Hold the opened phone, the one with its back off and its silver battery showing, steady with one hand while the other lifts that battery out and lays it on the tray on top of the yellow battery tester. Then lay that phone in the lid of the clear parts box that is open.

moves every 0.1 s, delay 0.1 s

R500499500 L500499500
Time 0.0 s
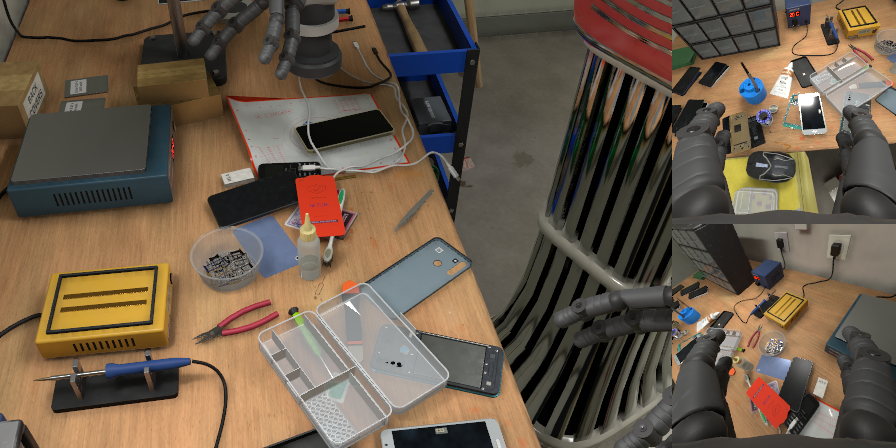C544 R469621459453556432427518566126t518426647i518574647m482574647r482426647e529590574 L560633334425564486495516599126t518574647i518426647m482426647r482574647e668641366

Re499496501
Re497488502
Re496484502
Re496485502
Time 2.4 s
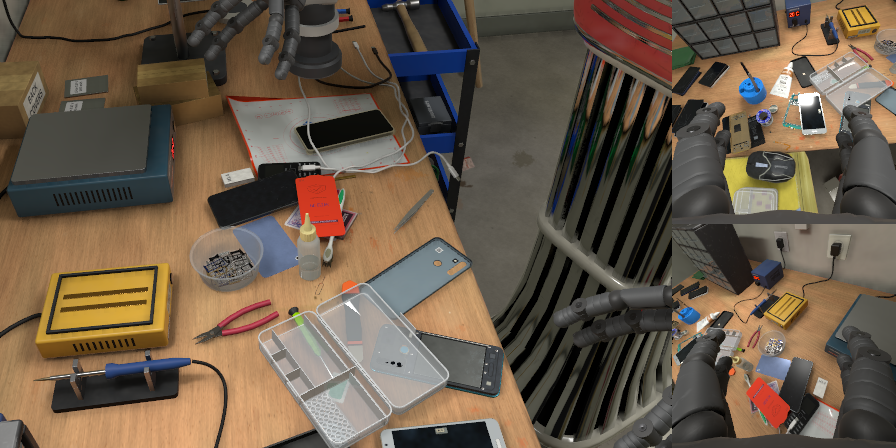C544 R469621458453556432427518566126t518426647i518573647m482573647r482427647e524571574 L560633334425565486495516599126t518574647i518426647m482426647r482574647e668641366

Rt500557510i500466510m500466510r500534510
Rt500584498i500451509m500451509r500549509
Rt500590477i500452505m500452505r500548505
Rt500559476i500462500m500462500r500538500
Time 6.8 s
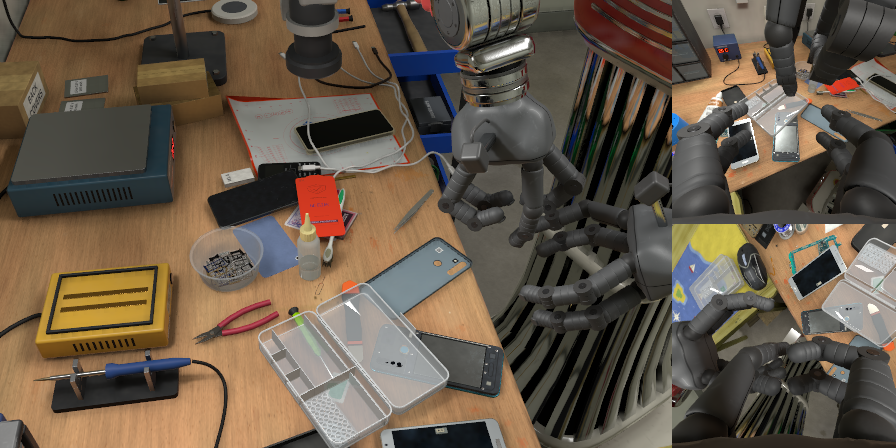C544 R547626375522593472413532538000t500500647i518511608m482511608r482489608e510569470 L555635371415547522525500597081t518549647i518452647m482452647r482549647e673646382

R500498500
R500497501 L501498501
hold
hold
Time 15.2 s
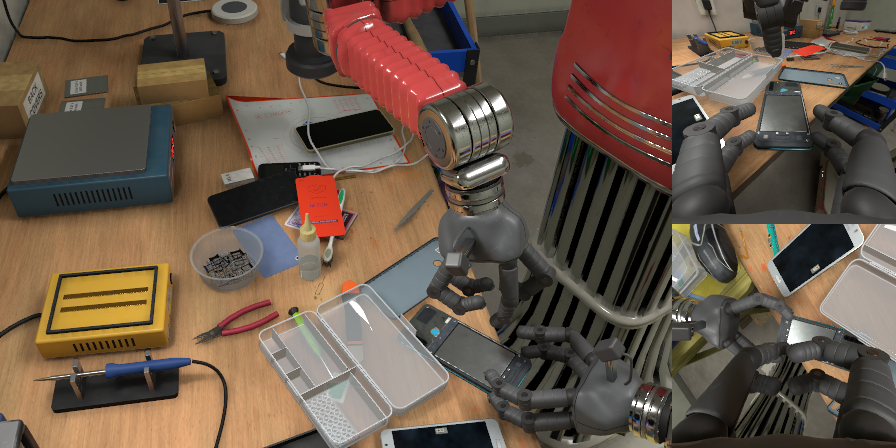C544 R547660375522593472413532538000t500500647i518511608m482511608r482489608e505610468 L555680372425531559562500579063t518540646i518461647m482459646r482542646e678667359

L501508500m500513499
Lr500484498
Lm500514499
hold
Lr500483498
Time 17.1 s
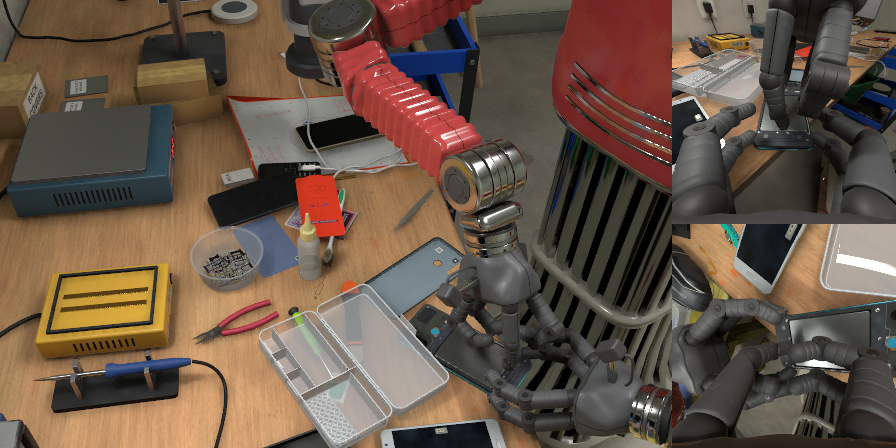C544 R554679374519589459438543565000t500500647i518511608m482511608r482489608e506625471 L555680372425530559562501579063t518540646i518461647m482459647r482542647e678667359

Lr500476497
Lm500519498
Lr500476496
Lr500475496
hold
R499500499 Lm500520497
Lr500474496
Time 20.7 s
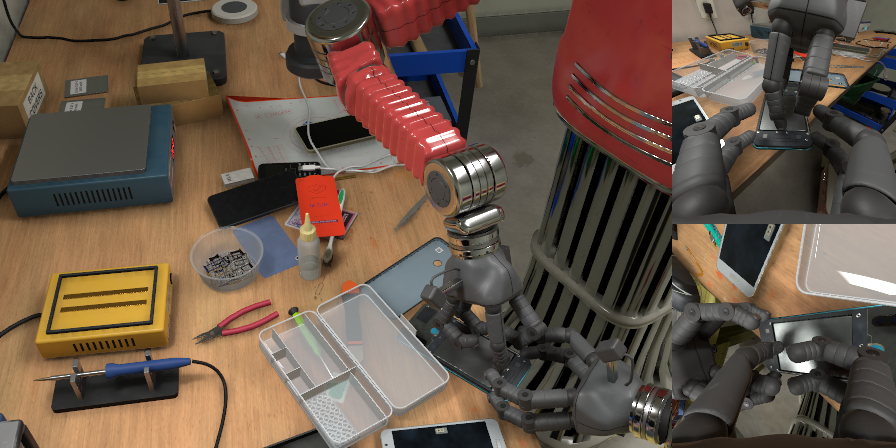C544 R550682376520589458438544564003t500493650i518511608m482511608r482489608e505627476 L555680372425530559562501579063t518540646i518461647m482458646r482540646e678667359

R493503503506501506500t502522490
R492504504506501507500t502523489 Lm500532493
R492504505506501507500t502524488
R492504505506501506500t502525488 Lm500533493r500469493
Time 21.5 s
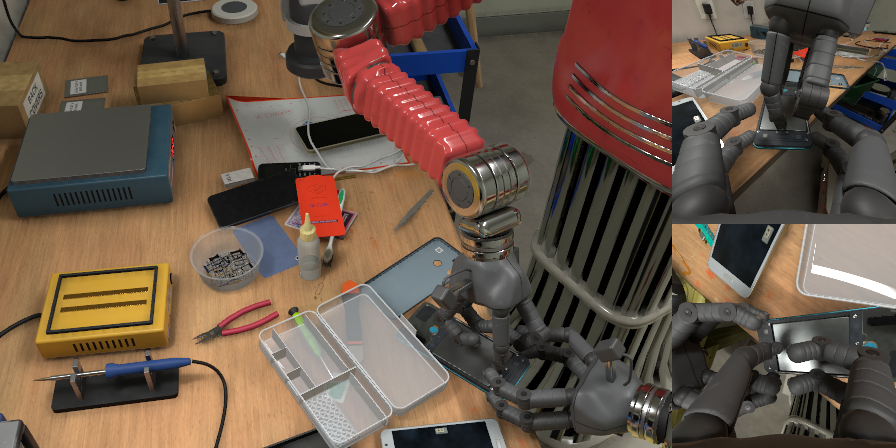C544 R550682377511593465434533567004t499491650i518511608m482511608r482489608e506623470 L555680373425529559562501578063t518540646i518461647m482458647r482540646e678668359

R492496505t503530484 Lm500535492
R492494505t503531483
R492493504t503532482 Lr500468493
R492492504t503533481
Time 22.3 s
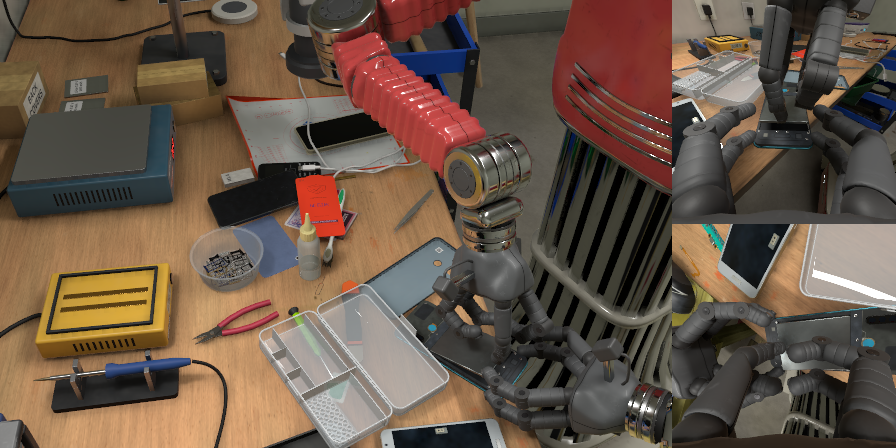C544 R550678377511593465434533567000t500495649i518511608m482511608r482489608e506621470 L555680373425529559562501578063t518540646i518461647m482459647r482541647e678668360

hold
R496501502500502499500
R501501498497502496500 Lm500537490r500466492
R504502495496501494500t503530481
R507502493496501494500t502526482 Lm500537489
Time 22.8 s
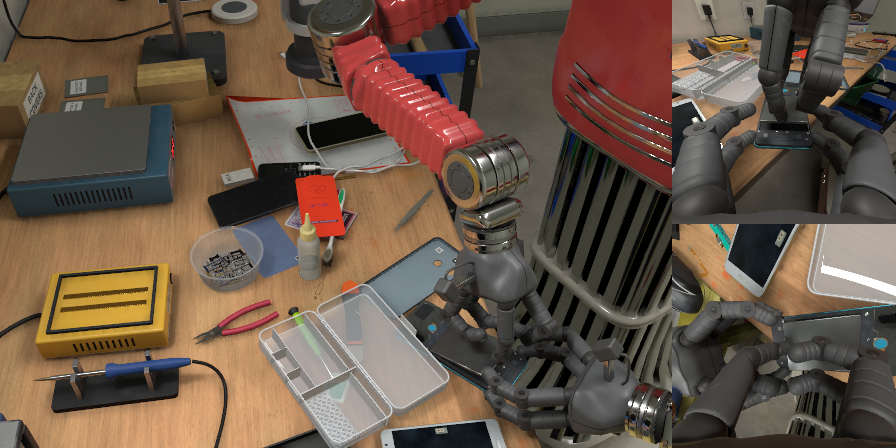C544 R552678374516591461436540566000t501507644i518511608m482511608r482489608e506624471 L555680373425529559562501578063t518540646i518461647m482459647r482541647e678668360

R508502493496501494500t501520485
R508501494497501495500t501517487 Lr500466491
R506500496498501497500t500513489 Lr500465491
R504498498t500504496
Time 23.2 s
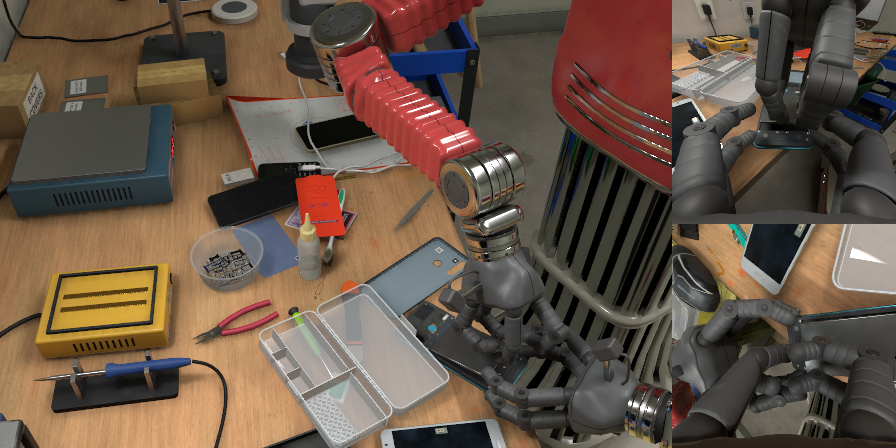C544 R556678371523587456440548564000t502522634i518511608m482511608r482489608e507627471 L555680373425529559562500578063t518540646i518461647m482459647r482541647e678668360

R501493499t500499499
R499486500501500501500t500496502
R496480503505501503500t499491507 Lm500537489
R492478507509502506500t498484511
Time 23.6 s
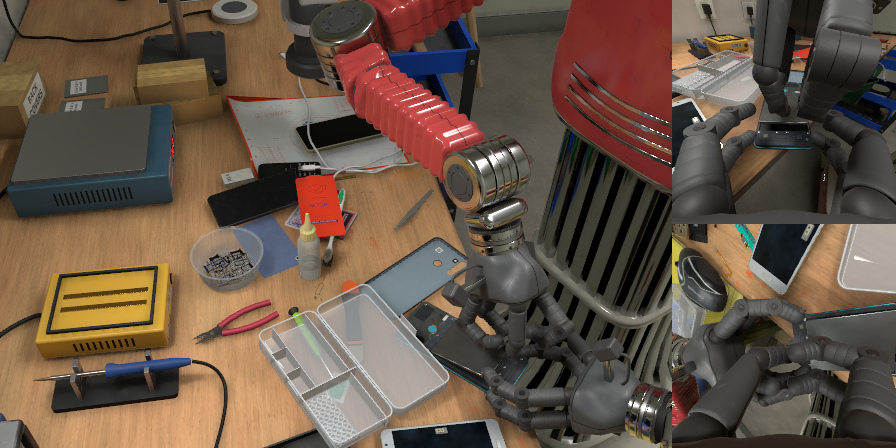C544 R555674372521588458440545566000t502519636i518511608m482511608r482489608e507624470 L555680373425529559562500578063t518540646i518461647m482459647r482541647e678668360

R488482509513502509500t498485510 Lr500464490
R485488510515503510500t499487507 Lm500538489
R484492511516503511500
R484491511515503511500
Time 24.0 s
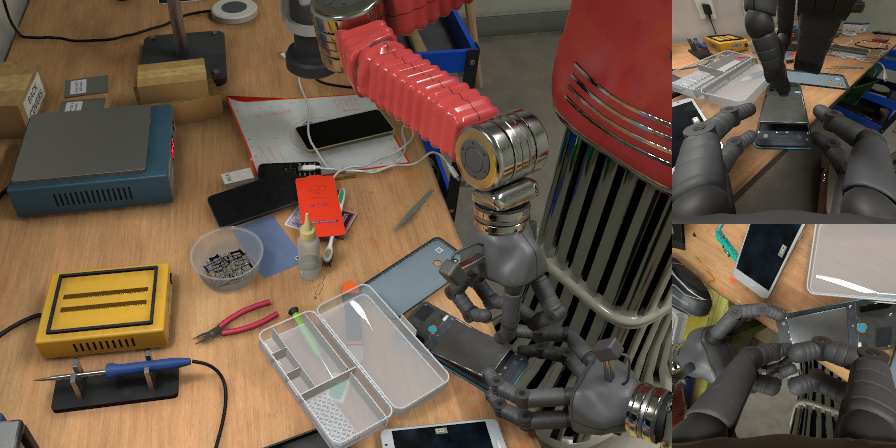C544 R549668377506597476438523575000t500502646i518511608m482511608r482489608e508613463 L555680373425529559562500578063t518540646i518461647m482459647r482541647e678668360

R486491510514503510500 Lr500463490
R487493510513503509500
R490495507510502507500t500499500
R494496504507501505500
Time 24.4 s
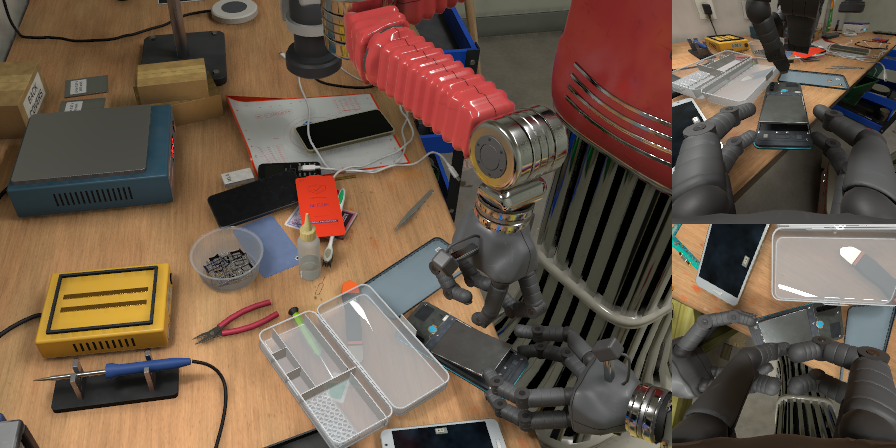C544 R543665381493600494440501580000t500501647i518511608m482511608r482489608e510606458 L555680373425529559562500578063t518540646i518461647m482459647r482541647e678668360

R498498501
Lr500462489
hold
hold
Lm500539489
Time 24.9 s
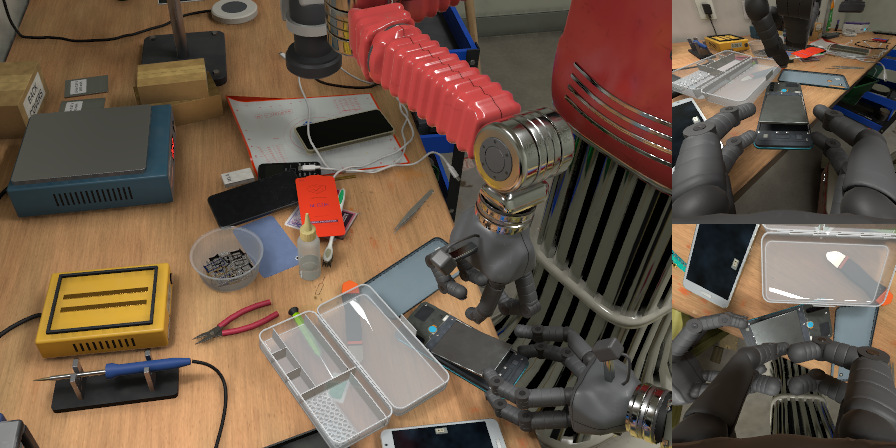C544 R542665382491600496440498580000t500500647i518511608m482511608r482489608e511605457 L555680373425529559562500578063t518540646i518461647m482459647r482541647e678668360

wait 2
R501500500
hold
Lr500461489
R500499499
Ri500500501
Rt503489504i500503511m500503511r500497511
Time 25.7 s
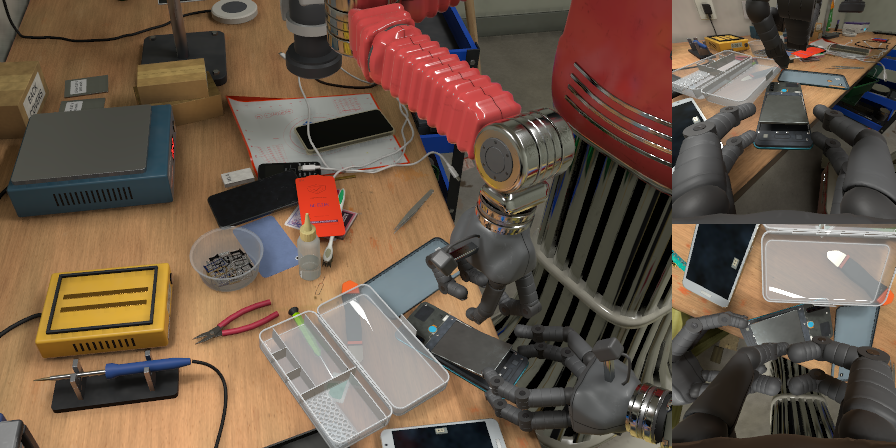C544 R542665382491600496440498580000t500500647i518511608m482511608r482489608e511605457 L555680373425529559562500578063t518540646i518461647m482459647r482541647e678668360

Rt507467508i500520531m500520531r500480531
Rt512445505i500546538m500546538r500454538
Rt513444498i500556526m500556526r500444526
Rt509460493i500540509m500540509r500460509
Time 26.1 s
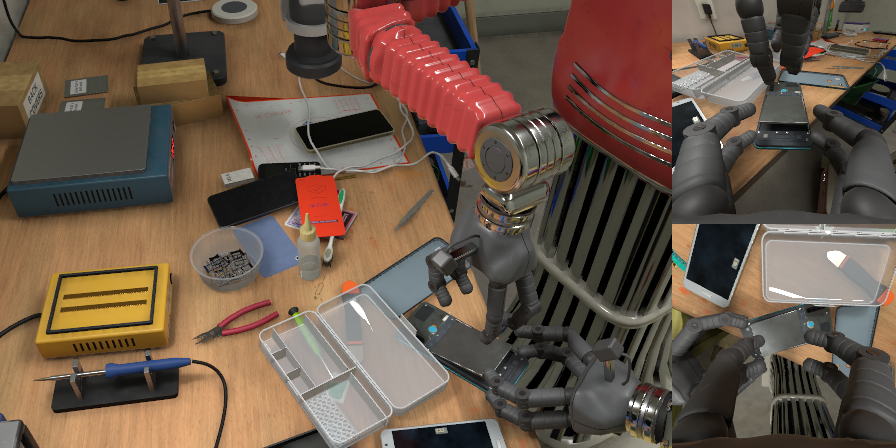C544 R542665382491600496440498580087t511449653i518551648m482552648r482448648e511605457 L555680373425529559562500578063t518540646i518461647m482459647r482541647e678668360

Rt506477493i500523499m500522499r500478499
Rt504490496
hold
Rt501503500i500498500m500499500r500501500
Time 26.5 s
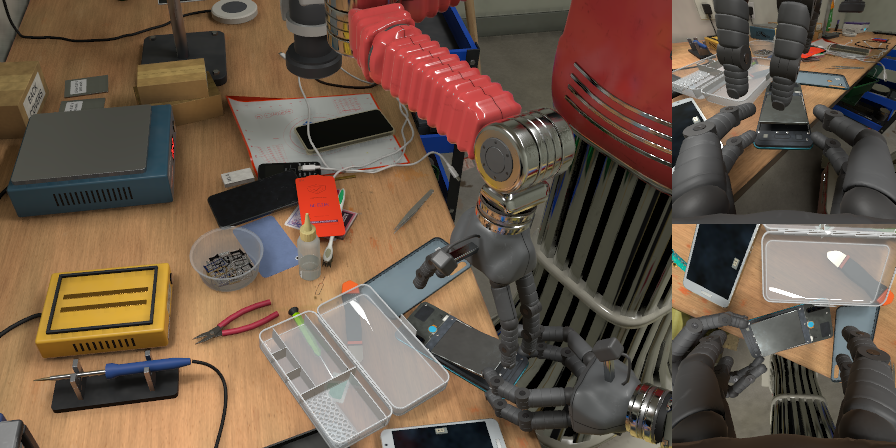C544 R543665382491600496440498580126t518426647i518574647m482573647r482426647e511605457 L555680373425529559562500578063t518540646i518461647m482459647r482541647e678668360

R500500499500502501500t500508500i500494500m500494500r500506500
R500500500500505501500t500510500i500491500m500491500r500509500
R501499500500509502500t500511499i500490499m500490499r500510499 Lr500460489
R501499500500513504500t500508499i500490499m500490499r500510499
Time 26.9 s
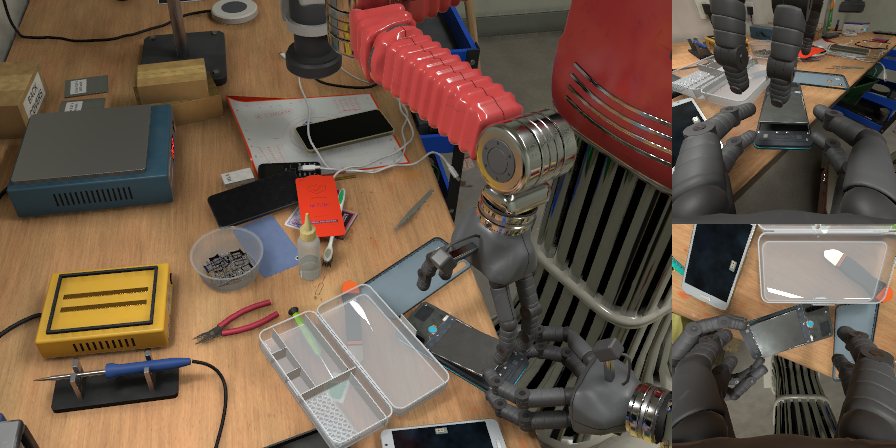C544 R542665382490599497446497584111t518437647i518565647m482564647r482436647e511605456 L555680373425529559562500578063t518540646i518461647m482459647r482541647e678668360

R501500499500516505500t500506500i500490500m500490500r500510500
R500500499500518505500t500505500i500490500m500489500r500511500
R500500500500518506500t500505500i500489500m500489500r500511500
R501500500500518506500t500506500i500488500m500488500r500512500
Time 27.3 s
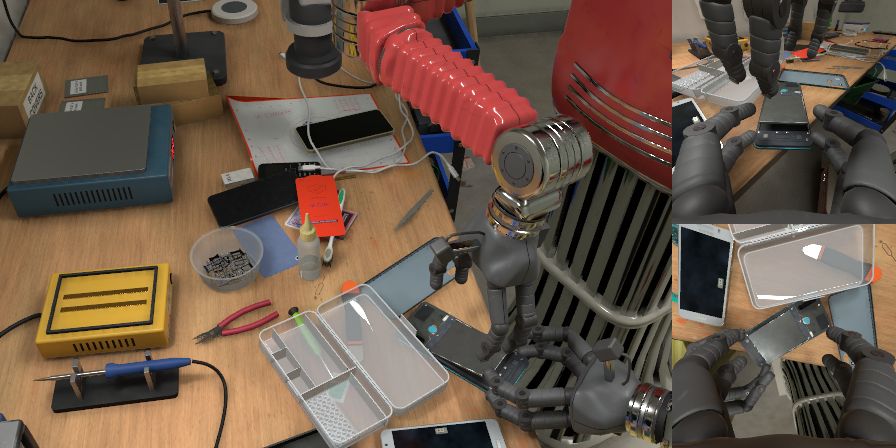C544 R542665382482598501469494595091t518445646i518552647m482551647r482449647e514604453 L555680373425529559562500578063t518540646i518461647m482459647r482541647e678668360

R501500499499518505500t500507500i500488500m500489500r500511500
R500500499499518505500t500508500i500488500m500488500r500512500
R500500499500518506500t500508500i500495500m500495500r500505500
R501500500500518506500t500508500i500495500m500495500r500505500
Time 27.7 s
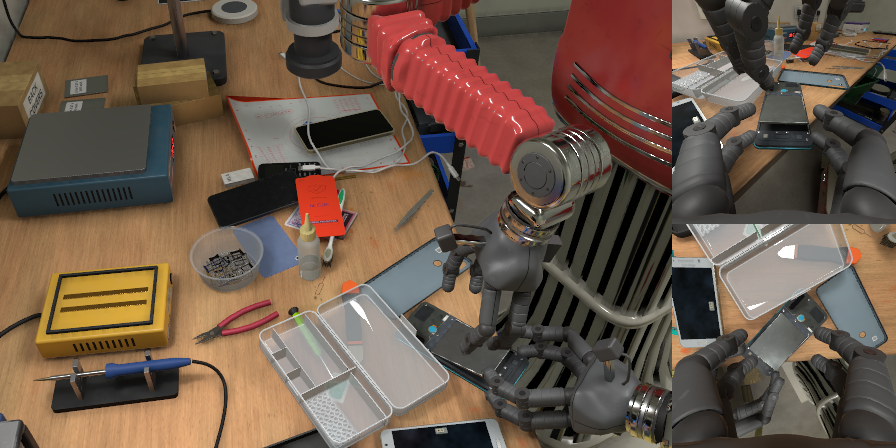C544 R542666382475597506495493600069t518454646i518539647m482539647r482461647e517603450 L555680373425529559562500578063t518540646i518461647m482459647r482541647e678668360

R501500500500518505500t500508500i500496500m500497500r500503500
R500501500500518505500t500505500
R500502499500518505500t500505500r500502500e509494491
R500502499500518505500i500495499m500495499r500505499e509488491
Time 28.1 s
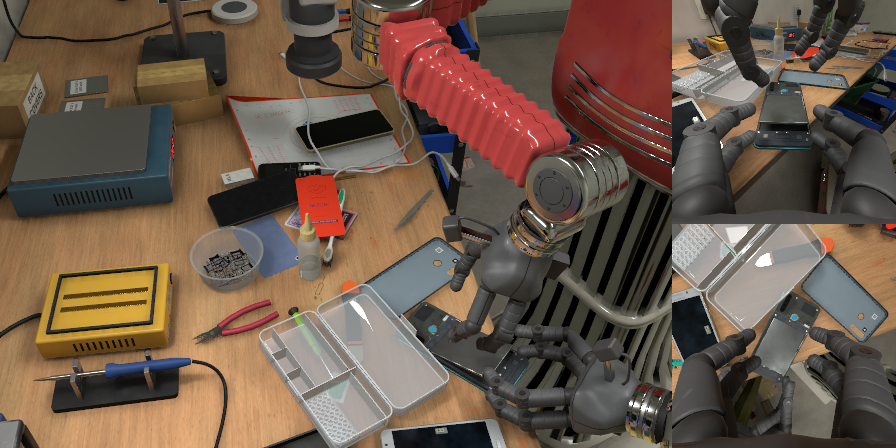C544 R542667383470594513522494597058t518462646i518536647m482536647r482464647e520603446 L555680373425529559562500578063t518540646i518461647m482459647r482541647e678668360

R500501499500518505500t500509498i500485497m500485497r500515497
R501503499500517505500t500501500i500499500m500499500r500501500
R500504499500517506500i500505501m500504501r500496501
R500506499500517506500
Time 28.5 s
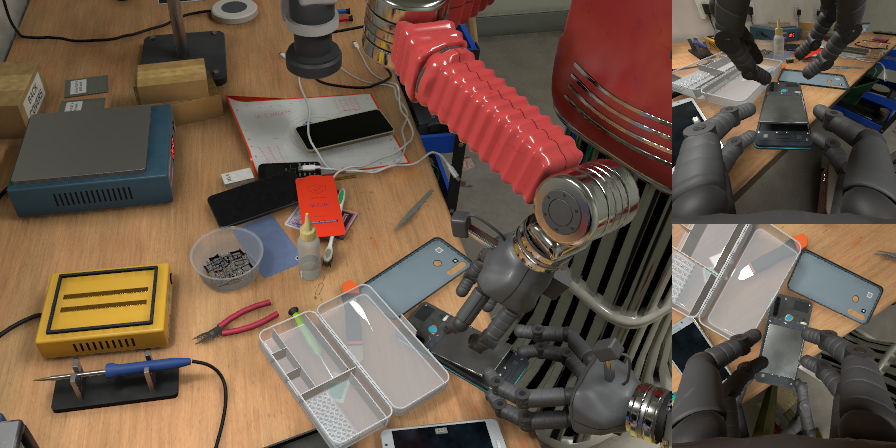C544 R542668383467592521547497588049t518466646i518531646m482531646r482469646e524601442 L555680373425529559562500578063t518540646i518461647m482459647r482541647e678668360

R500511500500514504500
R500516500499510502500
R499517500
R500514500500501501500
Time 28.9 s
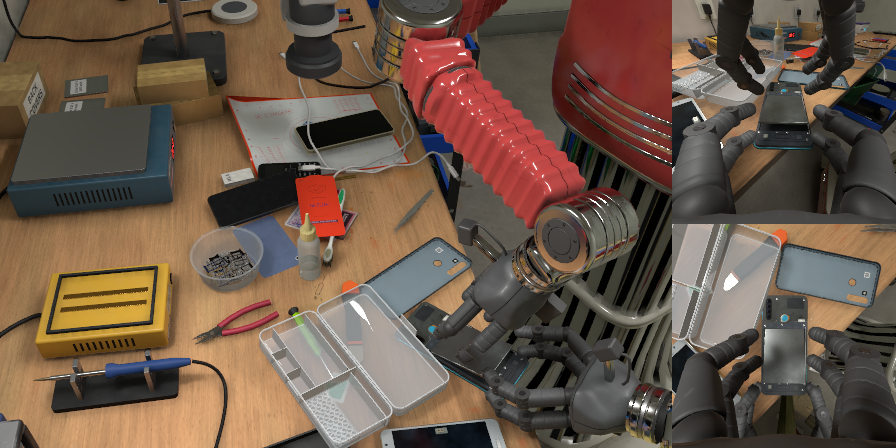C544 R542674383467591525560500580055t518465646i518536647m482535647r482465647e526605440 L555680373425529559562500578063t518540646i518461647m482459647r482541647e678668360

R501508499
R500502499
hold
R500499500
hold
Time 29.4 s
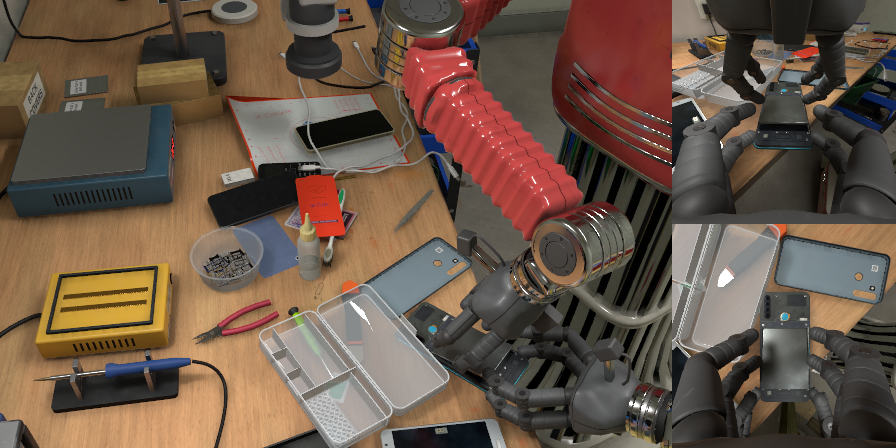C544 R542676383466591525560500580055t518465646i518536647m482535647r482465647e527607440 L555680373425529559562500578063t518540646i518461647m482459647r482541647e678668360

R500501500
R499504501500501500500
R499505501
R500504501500501500500
hold
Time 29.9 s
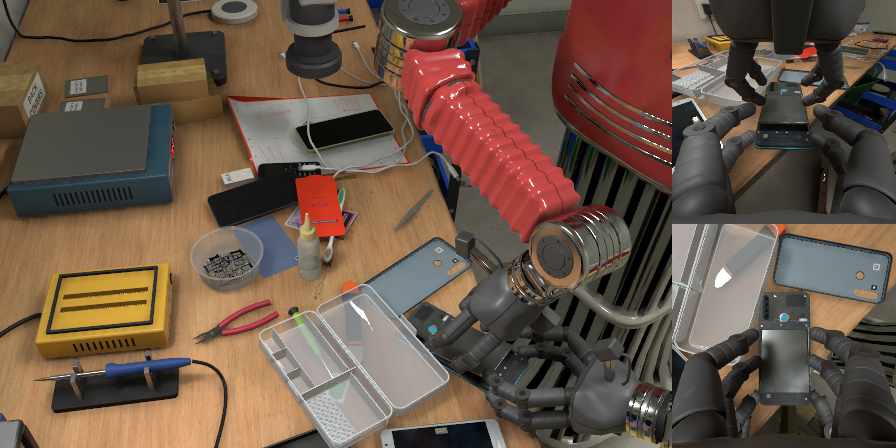C544 R541678383466591526561500579055t518465646i518536647m482535647r482465647e527608440 L555680373425529559562500578063t518540646i518461647m482459647r482541647e678668360

R500501500
Rt500501500i500498500m500498500r500502500
Rt500505500i500495500m500499500r500505500
hold
Rt500505500i500495500r500505500
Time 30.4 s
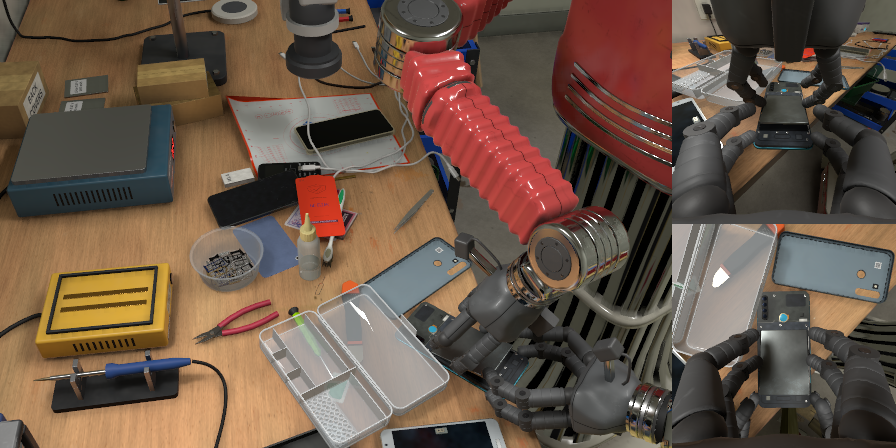C544 R541678383466591526561500579050t518467646i518533647m482535647r482466647e527608441 L555680373425529559562500578063t518540646i518461647m482459647r482541647e678668360

Rt500505500i500495500r500505500
Rt500505500i500495500r500505500
Rr500506500
hold
